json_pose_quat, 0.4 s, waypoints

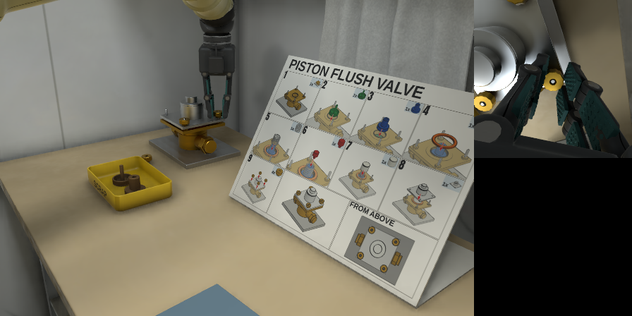R 904 188 111, 0 0 -100, 81 -58 0, 21. Camera 332 -757 437, 51 77 -38, 83 -55 0
{"arm": {"position": [0.904, 0.188, 0.111], "rotation": [0.001, -0.890, -0.456, 0.002], "gripper": 0.021}}

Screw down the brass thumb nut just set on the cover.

{"arm": {"position": [0.904, 0.187, 0.110], "rotation": [0.003, -0.999, -0.053, 0.003], "gripper": 0.018}}
